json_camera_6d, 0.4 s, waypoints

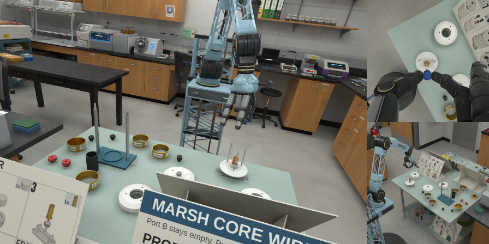R 248 -17 885, 5 96 27, -71 23 -67, 14, tips 0 -21 175, 30 101 174, 0 17 178, -30 108 170. Base. Camera 619, 11 -90 -43
{"arm": {"position": [0.248, -0.017, 0.885], "rotation": [0.705, 0.159, -0.691, -0.707, 0.227, -0.669], "gripper": 0.014, "thumb": [0.000, -0.021, 0.175], "index": [0.030, 0.101, 0.174], "middle": [0.000, 0.017, 0.178], "ring": [-0.030, 0.108, 0.170]}, "base": [0.000, 0.000, 0.000]}

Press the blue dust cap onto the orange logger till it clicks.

{"arm": {"position": [0.246, -0.002, 0.893], "rotation": [0.705, 0.159, -0.691, -0.707, 0.228, -0.669], "gripper": 0.000, "thumb": [0.000, -0.013, 0.172], "index": [0.030, 0.108, 0.170], "middle": [0.000, 0.003, 0.173], "ring": [-0.030, 0.109, 0.170]}, "base": [0.000, 0.000, 0.000]}
